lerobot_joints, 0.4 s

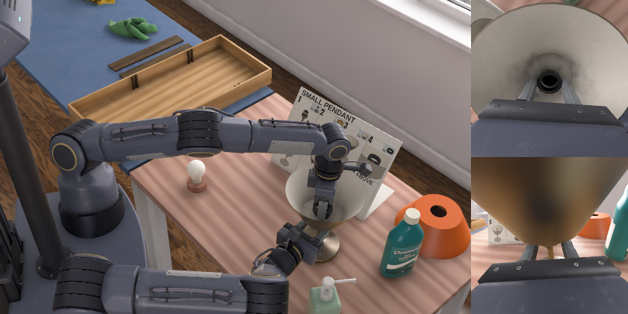R joints 15 84 23 88 135 54 -27, 632 42 103, 79 62 -3, 62 -79 0, 44. L joints -36 78 -58 49 39 75 156, 632 45 162, -1 0 -100, -41 -91 0, 48. Torso joints 503. Base. Camera 210 -896 1323, 15 70 -70, 98 -21 0
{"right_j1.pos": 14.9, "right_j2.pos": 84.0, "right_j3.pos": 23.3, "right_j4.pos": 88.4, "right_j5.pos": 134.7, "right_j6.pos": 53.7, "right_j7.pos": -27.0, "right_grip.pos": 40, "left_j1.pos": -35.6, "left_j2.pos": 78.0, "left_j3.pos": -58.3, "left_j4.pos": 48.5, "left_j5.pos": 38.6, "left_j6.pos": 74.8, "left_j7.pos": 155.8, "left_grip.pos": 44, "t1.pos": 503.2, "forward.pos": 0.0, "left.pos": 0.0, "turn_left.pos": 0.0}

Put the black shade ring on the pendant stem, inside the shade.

{"right_j1.pos": 14.9, "right_j2.pos": 84.0, "right_j3.pos": 23.3, "right_j4.pos": 88.3, "right_j5.pos": 134.7, "right_j6.pos": 53.7, "right_j7.pos": -26.9, "right_grip.pos": 31, "left_j1.pos": -34.3, "left_j2.pos": 76.8, "left_j3.pos": -53.1, "left_j4.pos": 48.9, "left_j5.pos": 33.6, "left_j6.pos": 72.4, "left_j7.pos": 128.7, "left_grip.pos": 35, "t1.pos": 503.2, "forward.pos": -0.1, "left.pos": 0.0, "turn_left.pos": 0.0}
